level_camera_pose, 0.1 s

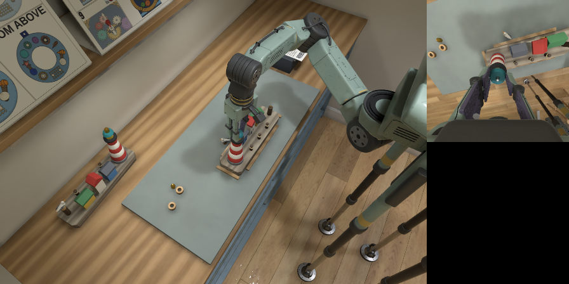R 73 769 581, 0 100 0, 75 0 67, 32. Base. Camera 977, 0 82 57, 100 1 0
R518692395500600500575500567032 B500500500

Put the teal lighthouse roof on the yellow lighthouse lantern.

R518692395500600500575500567042
